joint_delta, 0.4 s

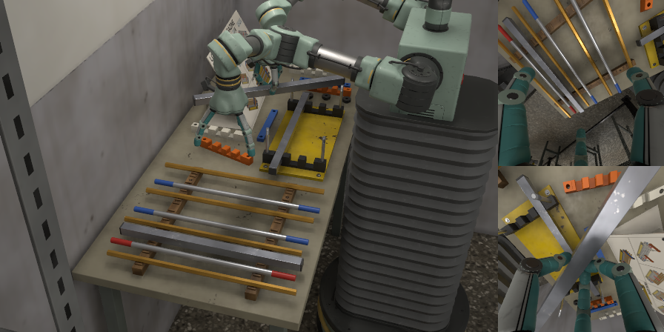R joints 108 11 -106 90 -100 93 -78, 497 -5 195, 0 1 -100, 57 -82 -1, 16, tips 0 -24 146, 5 10 141, -6 11 141. L joints 97 -11 74 92 30 137 134, 466 435 281, 0 0 -100, 0 -100 0, 142, tips 0 82 147, 71 -41 147, -71 -41 147. Torso joints 389. Base. Camera -3 1633 1119, 27 -77 -58, -95 -33 0

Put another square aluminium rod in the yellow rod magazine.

R500497500496501502498485t500530483i480482482m520482482 L499503501498502500500500 B499473435
